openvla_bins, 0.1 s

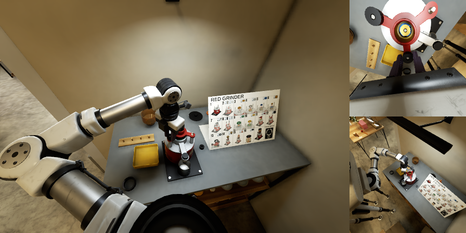R -20 84 536, -1 73 69, 76 45 -47, 27. Base. Head 4 44. Camera 629, 0 -72 -69

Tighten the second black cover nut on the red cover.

128 128 128 128 127 126 97 128 128 128 128 128
